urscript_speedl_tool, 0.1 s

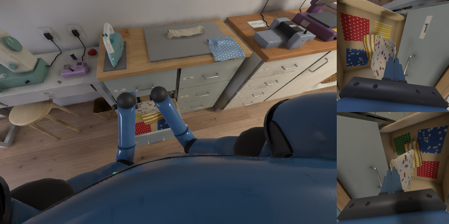R -71 596 433, -13 83 54, 19 55 -81, 3. L -212 596 400, -13 83 54, -19 -55 81, 3. Base. Camera 1334, 0 88 48, 100 0 0

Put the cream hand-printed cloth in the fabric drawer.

speedl(in_tool([0.000, 0.079, 0.153, -0.55, 0.01, 0.01]), a=5) # right
rq_move(255) # right
speedl(in_tool([0.002, -0.080, 0.158, 0.59, 0.03, 0.01]), a=5) # left
rq_move(255) # left
set_base([0.000, 0.000, 0.00])
